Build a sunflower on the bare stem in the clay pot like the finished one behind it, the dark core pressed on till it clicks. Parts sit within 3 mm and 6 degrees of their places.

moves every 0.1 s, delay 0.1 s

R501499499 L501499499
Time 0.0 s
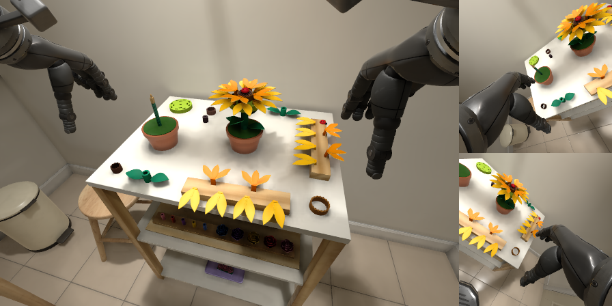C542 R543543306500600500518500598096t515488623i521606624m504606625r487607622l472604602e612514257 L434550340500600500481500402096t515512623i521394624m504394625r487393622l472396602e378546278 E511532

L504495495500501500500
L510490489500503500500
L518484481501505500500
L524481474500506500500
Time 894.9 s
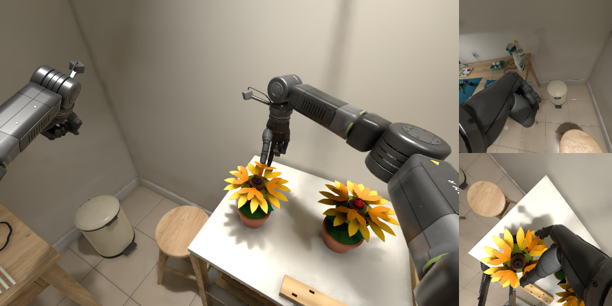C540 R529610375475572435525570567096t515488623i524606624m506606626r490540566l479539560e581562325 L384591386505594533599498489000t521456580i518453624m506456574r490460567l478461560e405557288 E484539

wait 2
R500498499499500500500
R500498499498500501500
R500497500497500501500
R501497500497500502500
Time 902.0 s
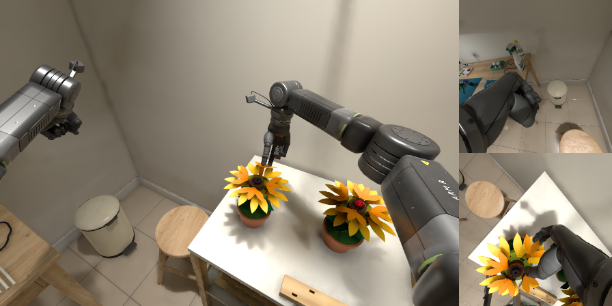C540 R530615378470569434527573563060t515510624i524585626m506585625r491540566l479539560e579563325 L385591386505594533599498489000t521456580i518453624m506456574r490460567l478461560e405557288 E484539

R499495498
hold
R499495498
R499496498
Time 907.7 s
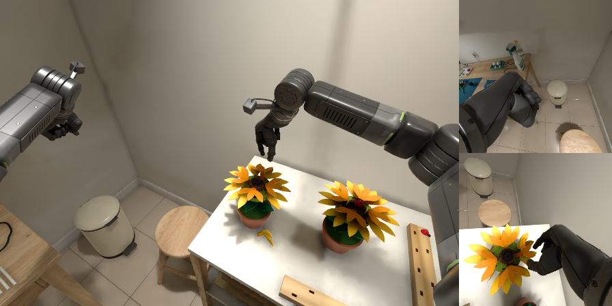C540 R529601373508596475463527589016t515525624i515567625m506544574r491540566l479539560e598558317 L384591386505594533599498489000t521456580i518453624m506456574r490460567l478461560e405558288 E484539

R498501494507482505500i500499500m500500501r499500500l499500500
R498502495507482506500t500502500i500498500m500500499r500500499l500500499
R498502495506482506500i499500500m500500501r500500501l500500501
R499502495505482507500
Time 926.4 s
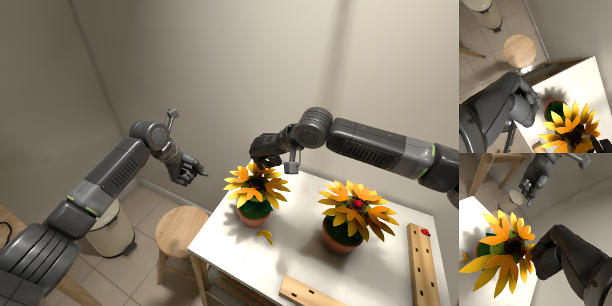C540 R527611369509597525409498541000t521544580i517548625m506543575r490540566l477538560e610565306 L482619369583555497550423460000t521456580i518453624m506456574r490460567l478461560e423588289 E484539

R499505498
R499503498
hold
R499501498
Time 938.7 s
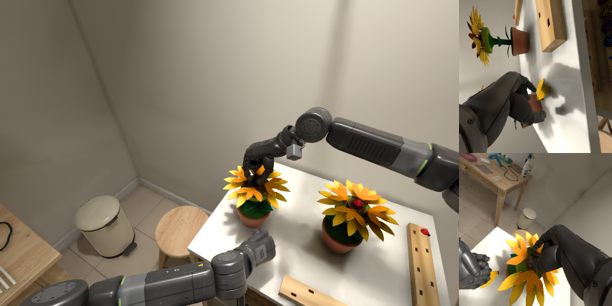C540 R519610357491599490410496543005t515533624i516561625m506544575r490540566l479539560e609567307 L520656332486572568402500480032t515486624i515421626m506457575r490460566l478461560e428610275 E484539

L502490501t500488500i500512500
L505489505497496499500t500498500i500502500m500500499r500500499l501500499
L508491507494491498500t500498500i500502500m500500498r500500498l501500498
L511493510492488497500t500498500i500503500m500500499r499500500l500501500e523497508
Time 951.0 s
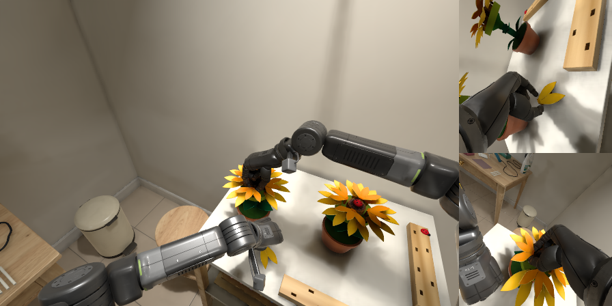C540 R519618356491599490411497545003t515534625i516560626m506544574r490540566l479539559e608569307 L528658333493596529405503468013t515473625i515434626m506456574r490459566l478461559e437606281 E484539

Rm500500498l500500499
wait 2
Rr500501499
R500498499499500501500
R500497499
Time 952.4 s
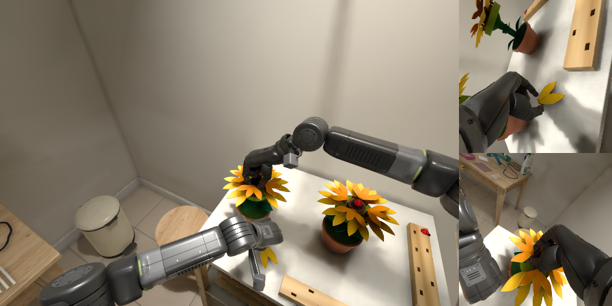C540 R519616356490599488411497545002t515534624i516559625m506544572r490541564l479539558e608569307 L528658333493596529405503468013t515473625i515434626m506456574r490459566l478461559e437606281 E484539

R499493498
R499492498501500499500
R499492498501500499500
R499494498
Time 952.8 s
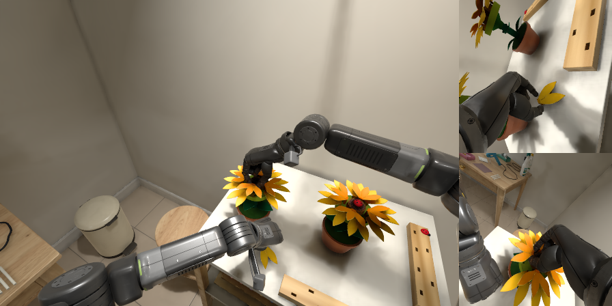C540 R519614355491599489411497545002t515534624i516559625m506544572r490541564l479539558e609568307 L528658333493596529405503468013t515473625i515434626m506456574r490459566l478461559e437606281 E484539

hold
hold
hold
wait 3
R503493498501501499500
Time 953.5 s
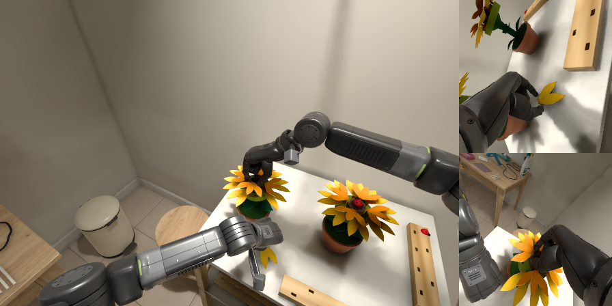C540 R519612355491599490411497545002t515534624i516558625m506544572r490541564l479539558e609568307 L528658333493596529405503468013t515473625i515434626m506456574r490459566l478461559e437606281 E484539

R508487496
R519481495501503498500 L499499498503499502500
R530478493500503497500 L500500498505499503500
R543478492 L501501498506499503500
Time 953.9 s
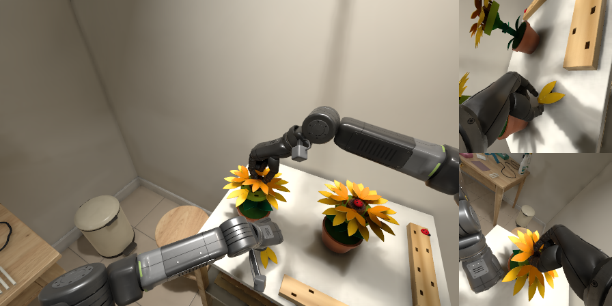C540 R524607354493599491412498547002t515534624i516558625m506544572r490541564l479539558e612566304 L528658333492595531406502467013t515473625i515434626m506456574r490459566l478461559e437606280 E484539

R551483490 L501500498506499503500t500498500i500501500
R554489489500499501500 L500500498505499502500t500496499i500502499m500500499l501500500
R549495488500498502500 L500500499t500498500i500502500m500500501
R537499490499497502500
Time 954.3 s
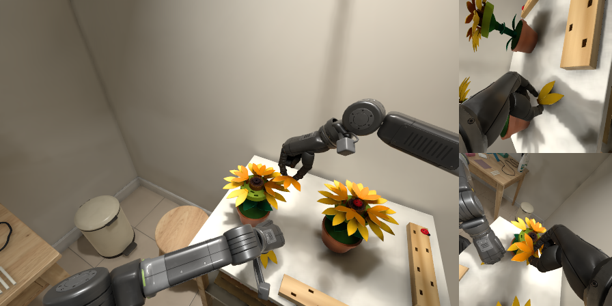C540 R544602351493599491412498548002t515534624i516558625m506544572r490541564l479539558e622560292 L528659333488592537406502466009t515470624i515436625m506456574r490459566l479461559e438608279 E484539

R524501493499497502500 Lm500500501r500501500
R511501497
R503500499 L498500500
hold
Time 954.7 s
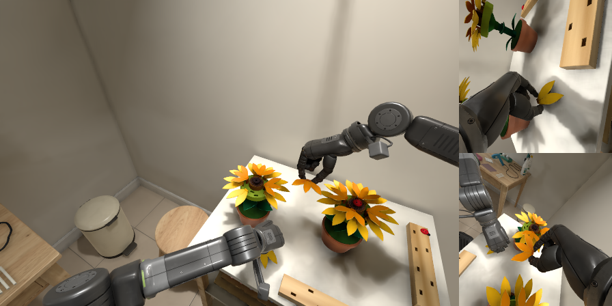C540 R554602348491599490411496545002t515534624i516558625m506544572r490541564l479539558e627558283 L528659333488592537406502466010t515471625i515436626m506456575r490460566l479461559e438608279 E484539

Lt500496500i500503500
Lt501494500i501505500
Li501506500
Lt500497499i500503499m500500499
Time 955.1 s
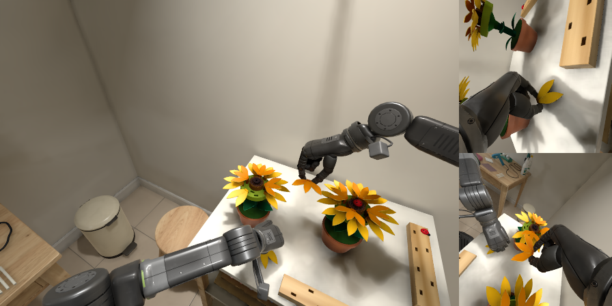C540 R554602348491599490411496545002t515534624i516558625m506544572r490541564l479539558e627558283 L528659333488592537406502466004t515467625i516439626m506456575r490460566l479461559e438608279 E484539

Lt500498499i500502499m500500498r500500499
Lt500497499i500502499l500500499
Lm500500498
Lr500499499
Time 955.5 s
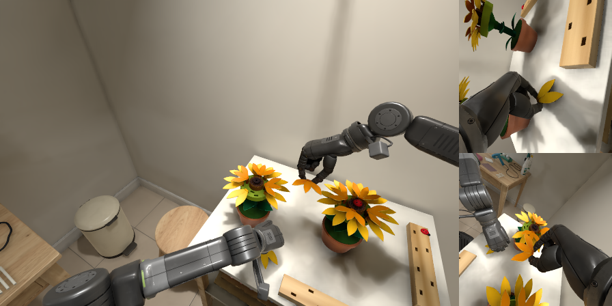C540 R554602348491599490411496545002t515534624i516558625m506544572r490541564l479539558e627558283 L528659333488592537406502466002t515465624i516441625m507456573r490460565l479461558e438608279 E484539

hold
R499499499 L500498499
L500497498l500500499
L501494496
L501492494
L502490491
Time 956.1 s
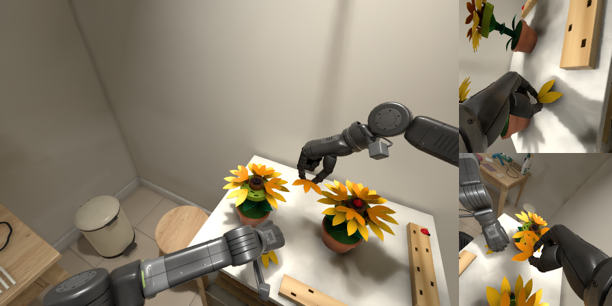C540 R554602348491599490411496545002t515534624i516558625m506544572r490541564l479539558e627558283 L528658333488592537406502466002t515465624i516441625m507456572r490459564l479461558e438608279 E484539

L502489490
L501491492
L500496497
hold
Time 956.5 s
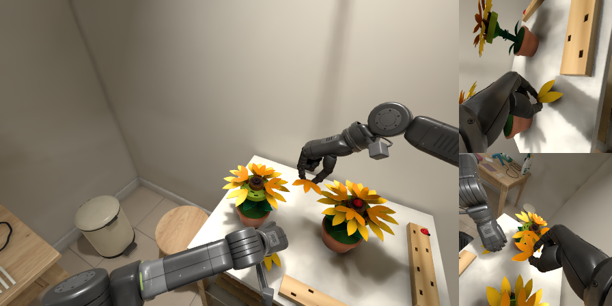C540 R554602348491599490411496545002t515534624i516558625m506544572r490541564l479539558e627558283 L529655329488592538406502466002t515465624i516441625m507456572r490459564l479461557e437608279 E484539

hold
hold
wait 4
R498499500
hold
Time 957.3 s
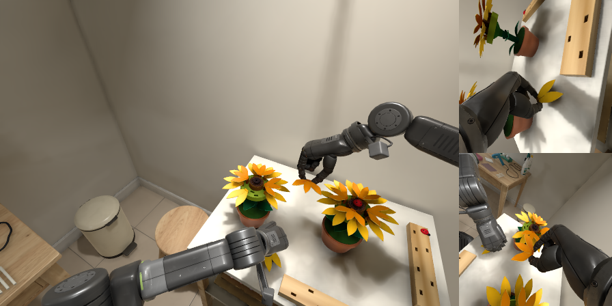C540 R554602348491599490411496545002t515534624i516558625m506544572r490541564l479539558e627558283 L529655329488592537406502466001t515465624i516441625m507456572r490459564l479461557e437608279 E484539

hold
hold
L495490496496503498500
L492481492492506497500
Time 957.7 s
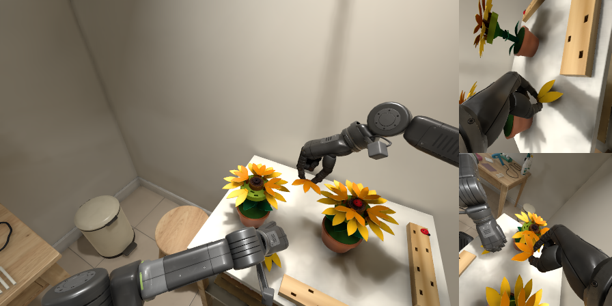C540 R553602349491599490411496545002t515534624i516558625m506544572r490541564l479539558e627558284 L529655329488592537406502466001t515465624i516441625m507456572r490459564l479461557e437608279 E484539

R499499499 L492474484489510496500e482481511
L496474475487513495500e484482510
L503479470488515495500e490486508
L510488467489517497500
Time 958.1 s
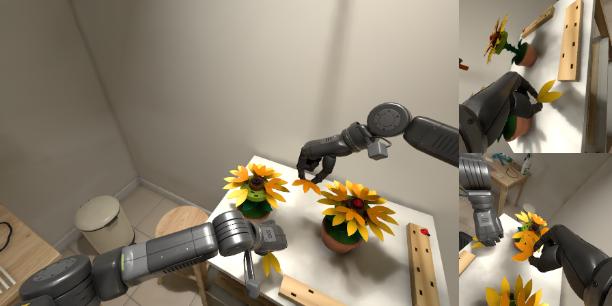C540 R553603349491599490411496545002t515534624i516558625m506544572r490541564l479539558e627558283 L528645321499597523402503481001t515465624i516441625m507456572r490459564l479461557e431603282 E484539

L515496468492519498500
L517501471494520499500
L517505475496520500500
L516507478497520501500
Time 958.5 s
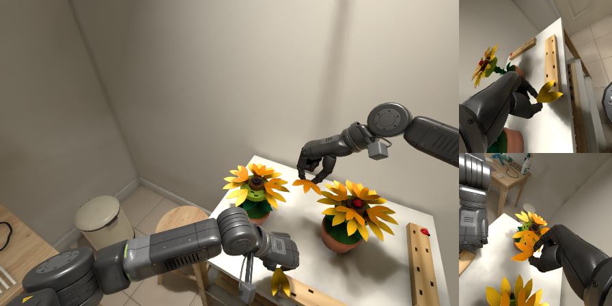C540 R553603349491599490411496545002t515534624i516558625m506544572r490541564l479539558e627558283 L534644309505599513400505507001t515465624i516441625m507456572r490459564l479461557e432600285 E484539

L516509482498520502500
L516511484498520503500
L515510487499518503500
L511509491499515502500
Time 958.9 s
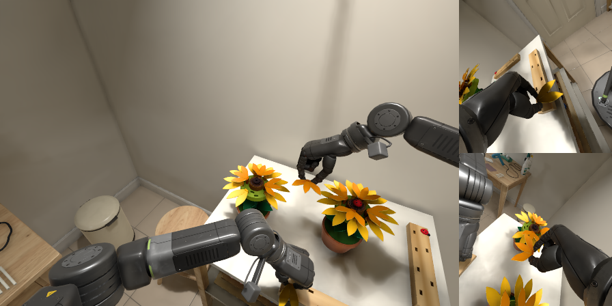C540 R553603349491599490411496545002t515534624i516558625m506544572r490541564l479539558e627558283 L541649302505600508406502534001t515465624i516441625m507456572r490459564l479461557e441599286 E484539

L506505495499509501500
hold
hold
hold
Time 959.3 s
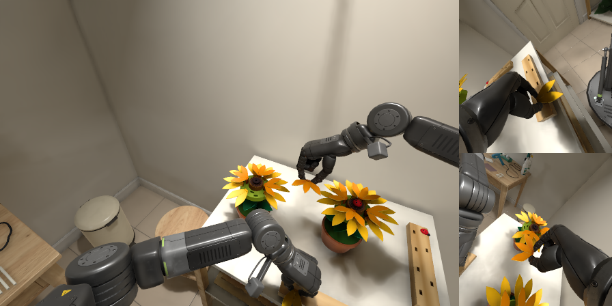C540 R553603349491599490411496545002t515534624i516558625m506544572r490541564l479539558e627558283 L543651300504600507410501544001t515465624i516441625m507456572r490459564l479461557e447599287 E484539

hold
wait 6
L499500500
hold
hold
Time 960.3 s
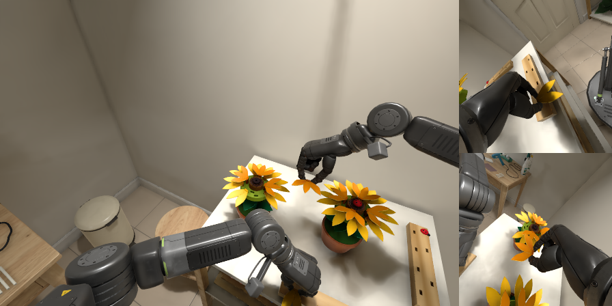C540 R553603349491599490411496545002t515534624i516558625m506544572r490541564l479539558e627558283 L543651300504600507410501544001t515465624i516441625m507456572r490459564l479461557e447599287 E484539

hold
L499502500
L499504500500500499500
L499504500
L499503500
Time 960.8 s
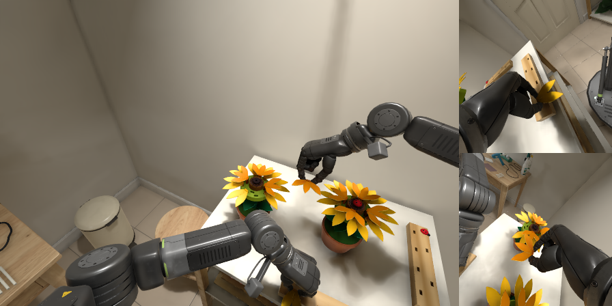C540 R553603349491599490411496545002t515534624i516558625m506544572r490541564l479539558e627558283 L543652300505600506410502544001t515465624i516441625m507456572r490459564l479461557e447600286 E484539

hold
L499501499
L499501499
L499502499
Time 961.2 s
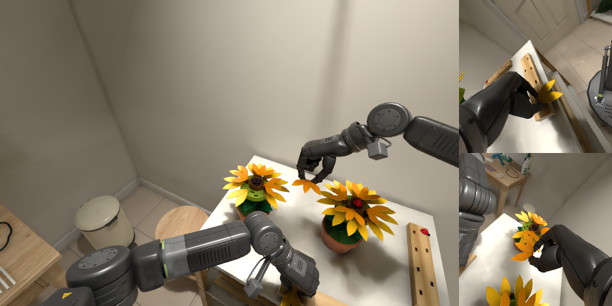C540 R553603349491599490411496545002t515534624i516558625m506544572r490541564l479539558e627558283 L543653300505600506410502544001t515465624i516441625m507456572r490459564l479461557e447600286 E484539

hold
L499501499
L499501499
L499502500
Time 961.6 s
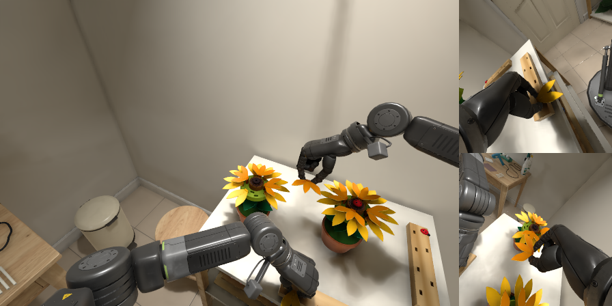C540 R553603349491599490411496545002t515534624i516558625m506544572r490541564l479539558e627558283 L543654300505600506410502544001t515465624i516441625m507456572r490459564l479461557e447601285 E484539

hold
hold
Lt500499500i500501500
Lt500501500i500499500
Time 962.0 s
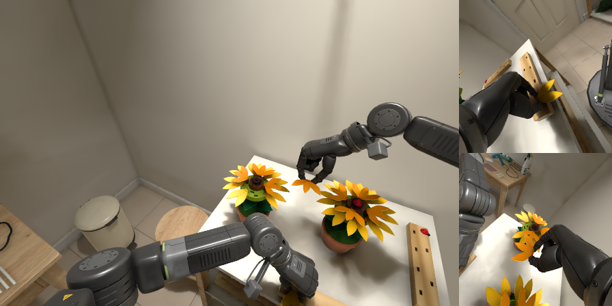C540 R553603349491599490411496545002t515534624i516558625m506544572r490541564l479539558e627558284 L543655300505600507410502544001t515465624i516441625m507456572r490459564l479461557e447601285 E484539

Lt500502500i500499500
Lt500503500i500498500
Li500498500
Lt500502500
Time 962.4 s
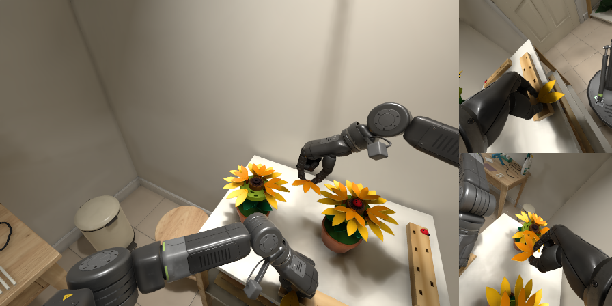C540 R553603349491599490411496545002t515534624i516558625m506544572r490541564l479539558e627558284 L543655300505600506410502544004t515467624i516440625m507456572r490459564l479461557e447601285 E484539

Li499498500m500500501r500500501l500500501
Lt500501500m500500502l500500502
Lt500501500r500500502
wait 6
L499500499500500499500t500502500i500498500
L499500499501500498500
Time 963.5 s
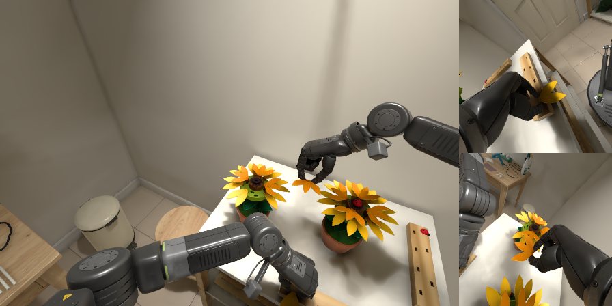C540 R553603349491599490411496545002t515534624i516558625m506544572r490541564l479539558e627558283 L543655301505600506410502544007t515469624i515437625m507456574r490459566l478461559e447601285 E484539

L498500498502501497500
L498499497502501496500
L498500497502501495500
L498500498502501494500
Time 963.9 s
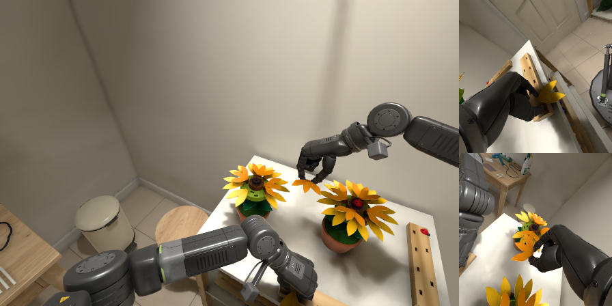C540 R553603349491599490411496545002t515534624i516558625m506544572r490541564l479539558e627558283 L543655300509599508411504545010t515471624i515436625m507456574r490459566l478461559e445602284 E484539

L499500498502501496500
L499500499501501498500
L499500499
hold
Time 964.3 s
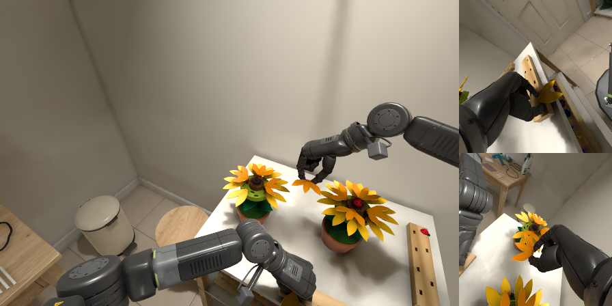C540 R553602349491599490411496545002t515534624i516558625m506544572r490541564l479539558e627558284 L543655300514598511412508546010t514471624i515436625m507456574r490459566l478461559e443604283 E484539

Lt501501500
L499500499500500499500
Lt501501501
hold
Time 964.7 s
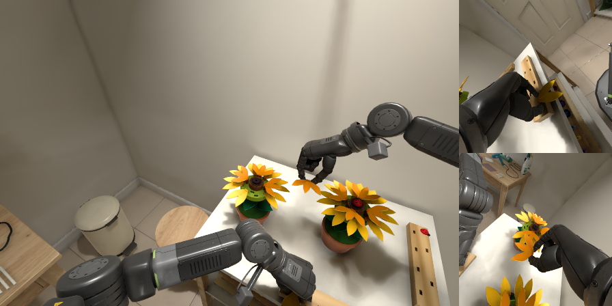C540 R553603349491599490411496545002t515534624i516558625m506544572r490541564l479539558e627558284 L543655300515598510412508546010t514471624i515436625m507456574r490459566l478461559e443604283 E484539

hold
hold
Lt502502500
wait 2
L500499499500500502500
L501499499500499503500
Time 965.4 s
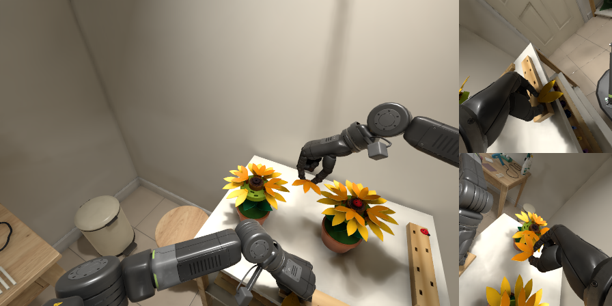C540 R553603349491599490411496545002t515534624i516558625m506544572r490541564l479539558e627558284 L543655300515598510412509546010t515471624i515436625m507456574r490459566l478461559e442604283 E484539

L501499499501499503500
L500499499501499502500
Lt499500500
Lt499499500
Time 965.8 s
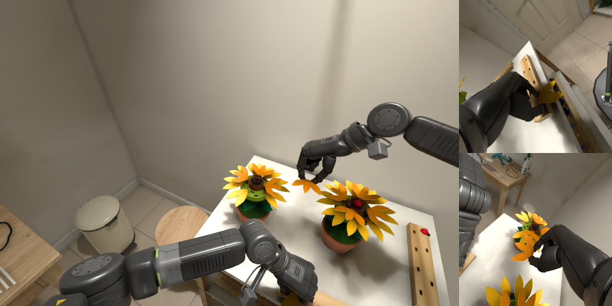C540 R553603349491599490411496545002t515534624i516558625m506544572r490541564l479539558e627558283 L543655299511599511411505545011t516472624i515436625m507456574r490459566l478461559e444603284 E484539

L500499500500500500500
Lt499495500i500504500
Lt500495500
L499499499t500495500i500505500
Lt500495500i500505500
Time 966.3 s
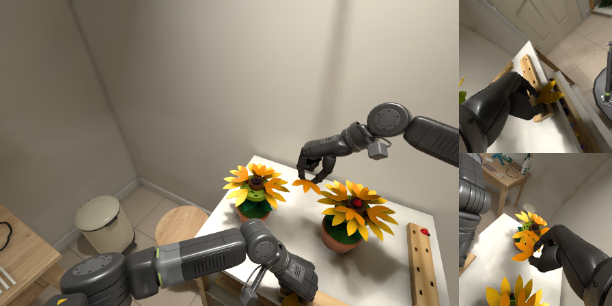C540 R553602349491599490411496545002t515534624i516558625m506544572r490541564l479539558e627558284 L543655300511599511411504545006t515468625i515438625m507456574r490459566l478461559e444603284 E484539

Lt500498500i500502500r500500499
Lt500499499m500500499l501500499
Lr500500498
Lm500500498
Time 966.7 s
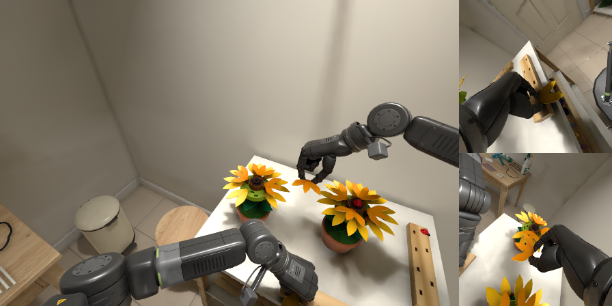C540 R553603349491599490411496545002t515534624i516558625m506544572r490541564l479539558e627558284 L543655299511599511411504545003t515466624i516440626m507456574r490459565l479461559e444603284 E484539

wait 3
Ll500500499
hold
Li500501499
hold
hold
L499498499
